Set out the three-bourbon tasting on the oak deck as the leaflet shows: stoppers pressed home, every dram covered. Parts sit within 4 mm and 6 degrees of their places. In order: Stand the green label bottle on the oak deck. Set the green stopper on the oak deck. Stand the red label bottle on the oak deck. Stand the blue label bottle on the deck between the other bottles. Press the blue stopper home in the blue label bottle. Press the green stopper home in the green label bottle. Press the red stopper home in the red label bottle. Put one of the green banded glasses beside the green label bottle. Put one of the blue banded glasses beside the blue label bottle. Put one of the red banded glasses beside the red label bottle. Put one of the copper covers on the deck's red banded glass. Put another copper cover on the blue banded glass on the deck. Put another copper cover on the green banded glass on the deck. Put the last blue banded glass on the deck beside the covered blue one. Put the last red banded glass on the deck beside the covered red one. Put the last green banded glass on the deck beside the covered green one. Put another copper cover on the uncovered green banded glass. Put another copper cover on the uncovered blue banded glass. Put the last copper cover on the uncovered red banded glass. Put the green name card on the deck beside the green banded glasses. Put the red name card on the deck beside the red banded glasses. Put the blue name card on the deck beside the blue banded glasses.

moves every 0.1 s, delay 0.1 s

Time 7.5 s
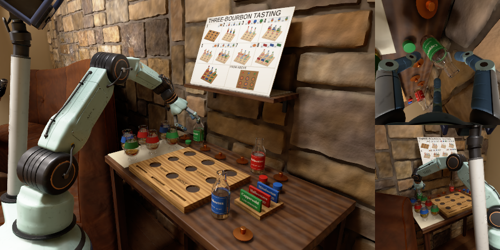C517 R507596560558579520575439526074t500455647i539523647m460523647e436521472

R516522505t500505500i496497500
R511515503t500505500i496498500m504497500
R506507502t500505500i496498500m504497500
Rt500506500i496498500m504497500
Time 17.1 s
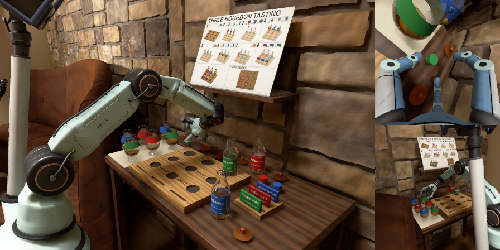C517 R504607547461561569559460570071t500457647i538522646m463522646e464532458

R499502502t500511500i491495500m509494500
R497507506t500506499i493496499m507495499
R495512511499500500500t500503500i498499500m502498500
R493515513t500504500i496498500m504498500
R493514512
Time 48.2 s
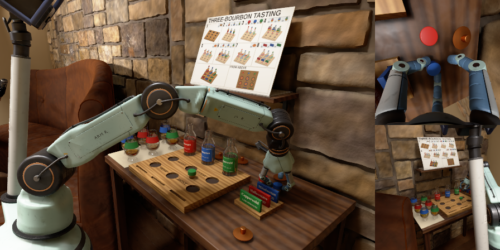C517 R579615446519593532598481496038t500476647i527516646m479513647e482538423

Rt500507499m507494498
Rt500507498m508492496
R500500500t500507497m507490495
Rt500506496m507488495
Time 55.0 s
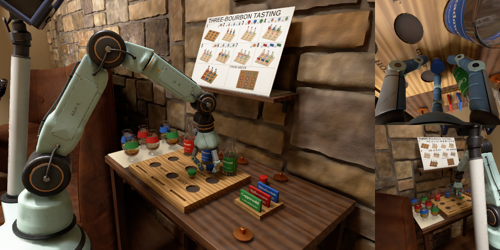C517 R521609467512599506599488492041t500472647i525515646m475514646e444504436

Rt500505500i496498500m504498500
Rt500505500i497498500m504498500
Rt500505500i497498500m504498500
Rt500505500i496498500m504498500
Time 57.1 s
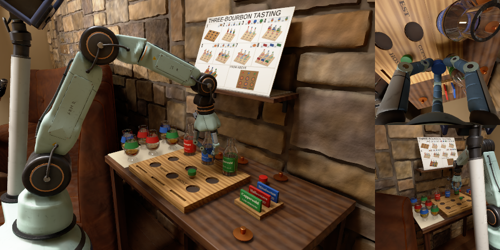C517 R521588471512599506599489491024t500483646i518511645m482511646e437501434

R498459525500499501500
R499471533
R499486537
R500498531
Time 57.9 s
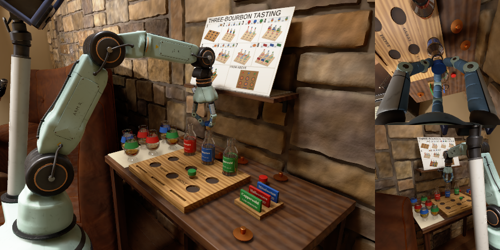C517 R520574490511599506599489492024t500483646i518511645m482511646e441504440

hold
R500501500499500500500
R501502500497500501500
R501504501497500502500
R500505501
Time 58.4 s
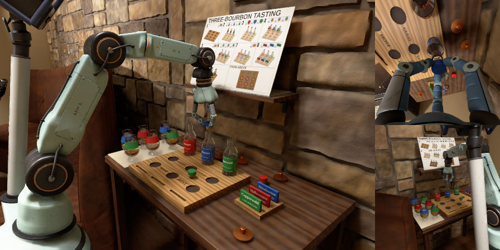C517 R520574490510599503599490492024t500483646i518511645m482511646e442506441

R500505500
R500505500
R500506500t500519490i476487486m526485483
R500506500
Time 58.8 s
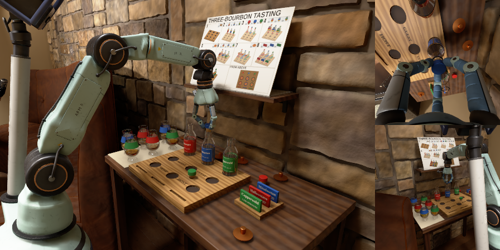C517 R520577491509600502599491492024t500483646i518511645m482511646e443506442

R500506500
R500506500
R500505500
hold
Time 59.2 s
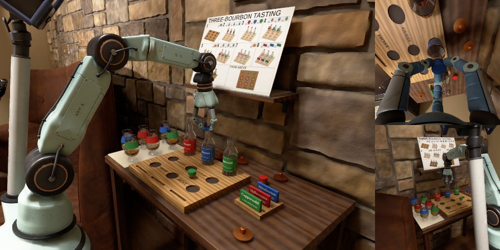C517 R520579491509600502599491492024t500483646i518511645m482511646e443506442

hold
R500503500
R500505500
R500506500
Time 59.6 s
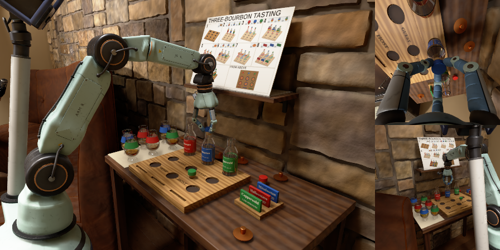C517 R520580491510600503599491492024t500483646i518511645m482511646e443506442

R500508500
R500508500
hold
R501505500
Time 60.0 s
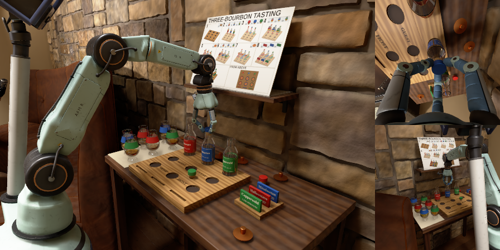C517 R520580491510599503599490492024t500483646i518511645m482511646e443506442

R501501500
R500498500
R500496500
R500495500
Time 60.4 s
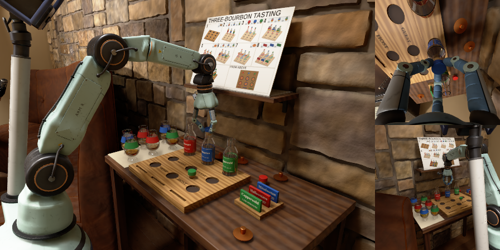C517 R520580491509600502599491492024t500483646i518511645m482511646e443506442

R500497500
hold
hold
hold
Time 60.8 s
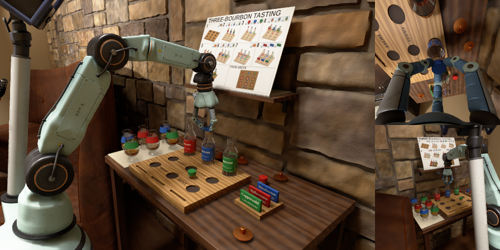C517 R520579491509600502599491492024t500483646i518511645m482511646e443506442

Rt500516492i479490489m522487486
R500501500t500514493i481491491m520488488
R500503500t500512494i483492492m518489490
R500503500t500511495i484493493m517490491
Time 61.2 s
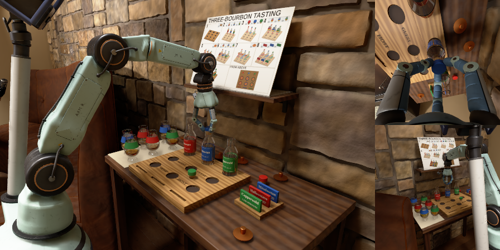C517 R520579491509600502599491492024t500482646i518511646m482511646e443506442

Rt500511495i485493493m516490491
R500502500t500510495i486494494m515491492
hold
R500500500i487494494m515492492
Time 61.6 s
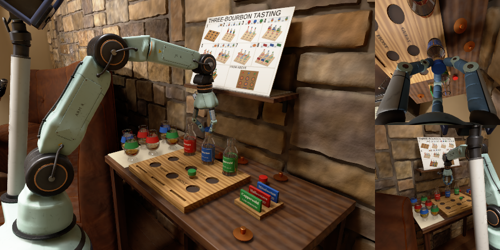C517 R520580490509600503599491492025t500482646i518511646m482511646e443506442

Rt500510496
hold
hold
hold
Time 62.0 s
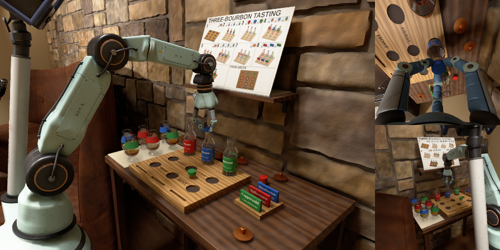C517 R520580490509600502599491492025t500482646i518511646m482511646e443506442

hold
Rt500508497i490495496m512494495
Rt500503499i496498499m505497498
Rt500499500i501500500m499500500
Rt500497500i503502500m498501500
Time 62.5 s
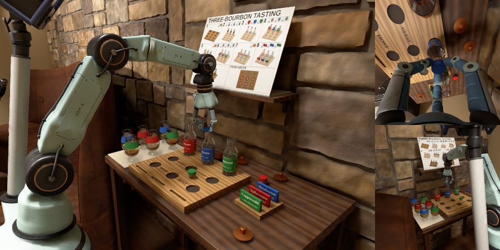C517 R520580490509600502599491492027t500481647i519512646m480511646e443506442

Rt500495500i504503500m496502500
Rt500487500i511506500m490506500
Ri508504500m490506500
Rt500492500i505502500m495503500
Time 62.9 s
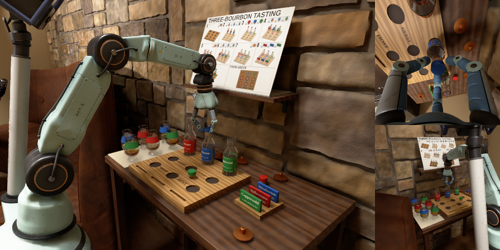C517 R520580491509600502599491492046t500470647i527516646m473516646e443506442

Rt500498500
hold
R500499500
R500494500
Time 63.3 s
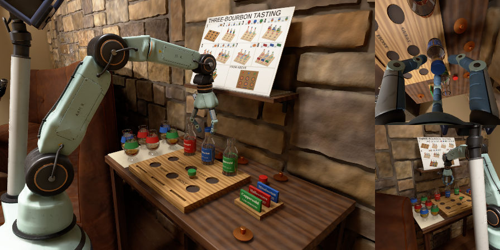C517 R520580491509600502599491492049t500467647i528516646m471516646e443506442

R498487499
R493481491503498498500
R487479482507496495500
R482489470509494494500
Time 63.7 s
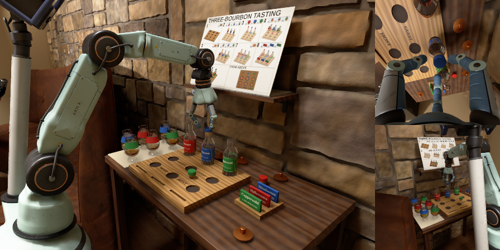C517 R518573487513599508599488495049t500467647i528516646m471516646e436501437

R479503463509491495500
R481519462505488497500
R485530465500486499500
R488536469495486501500
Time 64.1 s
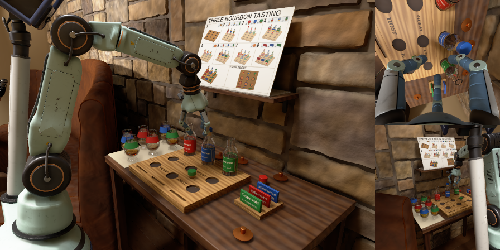C517 R509579471516597518598482511049t500467647i528516646m471516646e423495427

R489539471492486502500
R489541474493488503500
R491538478494490503500
R493528485496493501500
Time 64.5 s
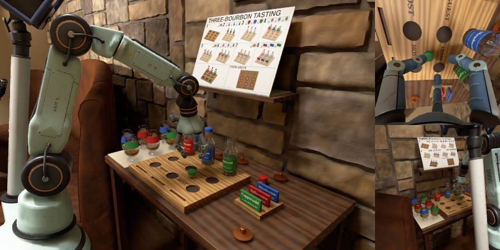C517 R505597460510599511595488530049t500467647i528516646m471516646e426496428

R496519491498497500500
R498509496499499500500
hold
hold
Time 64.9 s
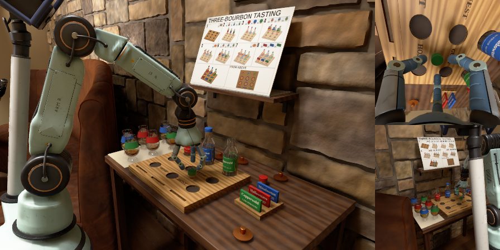C517 R504602457509599509593488534049t500467647i528516646m471516646e427496428

R501505501t500505500i497498501m504498501
R502510501500500501500
R502514500t500505500i496498500m504498500
R501515500t500505500i495497500m505497500
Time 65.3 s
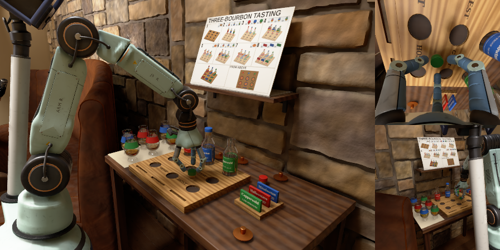C517 R504606457508599509594489534042t500472647i525515647m475515647e429497429

R500512501t500505500i495497500m505497500
R500508501t500505500i496497500m505497500
Rt500505500i495497500m505497500
Rt500505500i495497500m505497500
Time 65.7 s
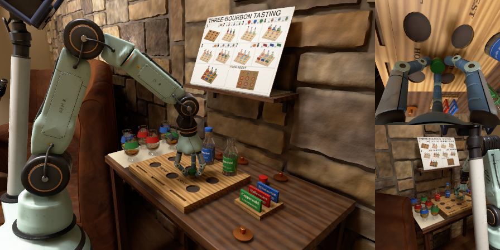C517 R504610458508599509594489534030t500478647i520512647m480512647e432498430

Rt500505500i495497500m505497500
Rt500504498i495497497m506496497
Rt500512494i485491491m516491491
Rt500520489i476486484m525485483
Rt500522488i474485483m527484482
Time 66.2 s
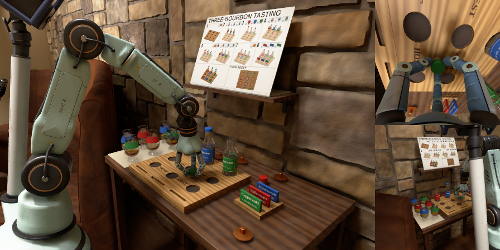C517 R504609458508599509594489534025t500480647i518510646m482510647e431498430

Ri474486484
R500499500m526485483
R500494500t500520489
R501486500
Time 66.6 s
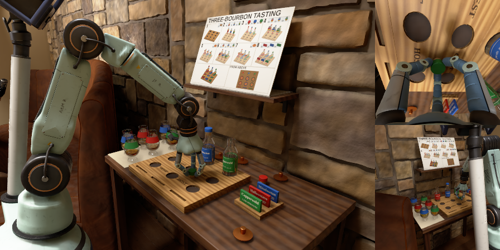C517 R504609458508599509594489534024t500481646i518510646m482510646e431498430

R505474501
R509463502
R516458504499500500500
R522458506499500501500
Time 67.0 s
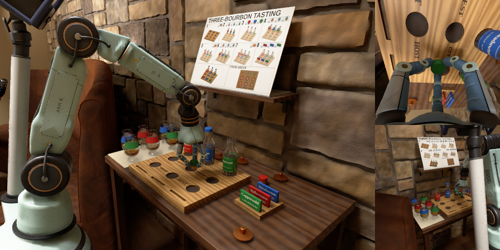C517 R507596458508599509594489533024t500481646i518510646m483511646e428496428

R527459508
R531464509499500501500
R536469510
R540475511
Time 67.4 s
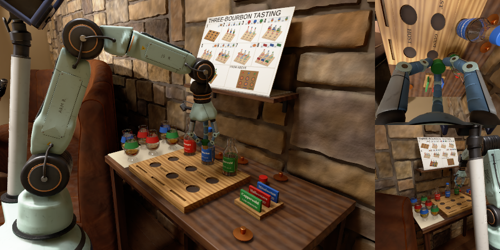C517 R519579462507599508594491534024t500481646i518510646m483511646e436500431

R542484511
R539493510499500500500
R529501508
R517506505
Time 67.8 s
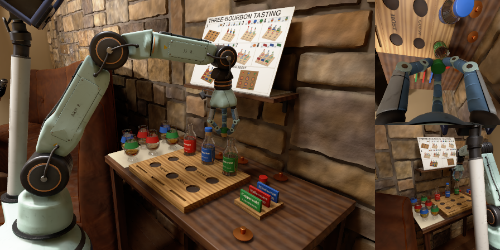C517 R536572466506600507594492534024t500481646i518510646m483511646e451509435

R507504502i474487485m526483483
hold
hold
hold
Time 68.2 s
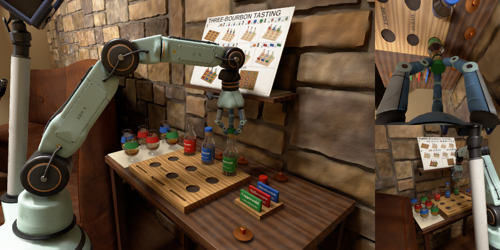C517 R539574467507600507594491534024t500481646i517510646m482510647e453510435

R501502501
R501503502499500500500
R501504502
R500505501
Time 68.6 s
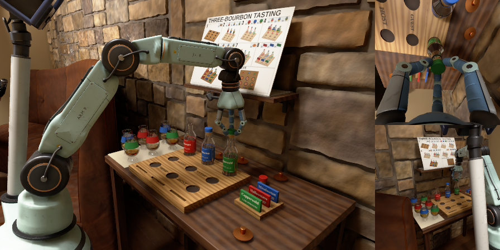C517 R539574467507600506594492534024t500481646i517510646m482510647e453510436

R500506500
R500506499
R500506500
R500505500
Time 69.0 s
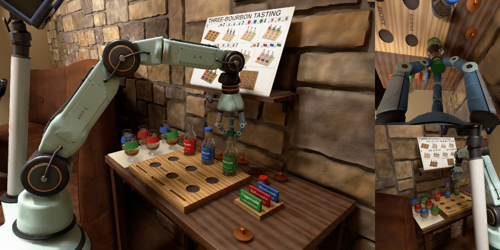C517 R540577467507600506594492534024t500481646i517510646m482510647e453510436

R500506500
R500506500
R500504500
Rt500520490i475486485m527484482
